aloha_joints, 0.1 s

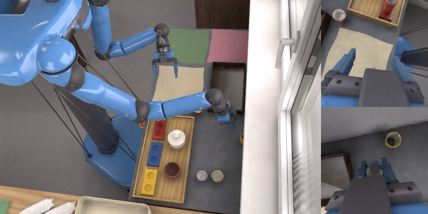R joints -14 26 74 -6 -78 15, 661 -88 76, 38 0 -93, -1 -100 0, 38. L joints 11 -19 131 38 -111 -80, 319 131 125, 7 -57 -82, -99 -12 0, 94. Torso joints 641. Base. Camera 649 -856 1479, -20 50 -84, 98 16 -14
[0.189, -0.324, 2.289, 0.661, -1.929, -1.391, 1.00, -0.252, 0.456, 1.285, -0.096, -1.364, 0.260, 0.40, 0.641, 0.000, 0.000, 0.000]

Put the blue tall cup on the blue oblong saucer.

[0.189, -0.324, 2.289, 0.660, -1.928, -1.391, 1.00, -0.220, 0.351, 1.486, -0.085, -1.461, 0.220, 0.38, 0.641, 0.000, 0.000, 0.000]
